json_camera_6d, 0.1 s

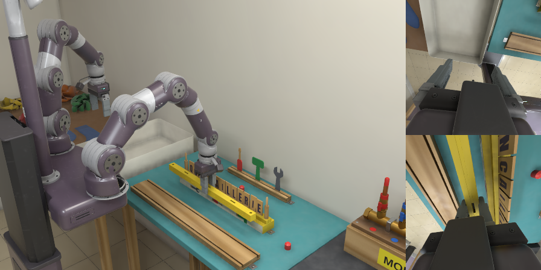R 21 206 1741, 2 90 43, 78 -29 56, 26. L -434 -106 1929, 3 91 42, 64 31 -70, 94. Base. Camera 1860, -2 -91 -42
{"right": {"position": [0.021, 0.206, 1.741], "rotation": [-0.627, -0.320, 0.710, 0.778, -0.286, 0.559], "gripper": 0.026}, "left": {"position": [-0.434, -0.106, 1.929], "rotation": [0.765, -0.289, 0.575, 0.643, 0.307, -0.701], "gripper": 0.094}, "base": [0.000, 0.000, 0.000]}

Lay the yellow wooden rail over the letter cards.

{"right": {"position": [0.044, 0.153, 1.737], "rotation": [-0.634, -0.318, 0.705, 0.773, -0.289, 0.565], "gripper": 0.015}, "left": {"position": [-0.433, -0.106, 1.929], "rotation": [0.765, -0.289, 0.575, 0.643, 0.308, -0.701], "gripper": 0.094}, "base": [0.000, 0.000, 0.000]}
